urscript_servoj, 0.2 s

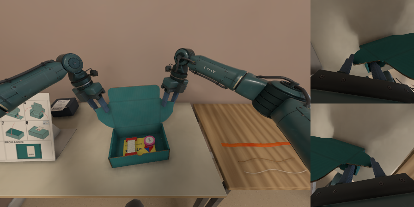R joints 88 29 -77 70 -85 92 -168, 569 -141 200, -1 24 -97, 48 -85 -21, 48. L joints 85 32 -74 72 93 -92 12, 567 160 197, 1 -25 -97, -46 -86 22, 48. Torso joints 323. Base. Camera 116 -13 528, 81 -12 -58, -14 -99 0
servoj([1.5300, 0.5104, -1.3462, 1.2144, -1.4892, 1.5999, -2.9350]) # right
rq_move(144) # right
servoj([1.4887, 0.5622, -1.2894, 1.2534, 1.6204, -1.6115, 0.2119]) # left
rq_move(144) # left
set_torso([0.323])
set_base([0.000, 0.000, 0.0000])

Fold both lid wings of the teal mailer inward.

servoj([1.5151, 0.5203, -1.3505, 1.2372, -1.5026, 1.5779, -2.9195]) # right
rq_move(176) # right
servoj([1.4763, 0.5625, -1.2952, 1.2595, 1.6063, -1.5995, 0.2221]) # left
rq_move(177) # left
set_base([0.000, 0.000, 0.0001])
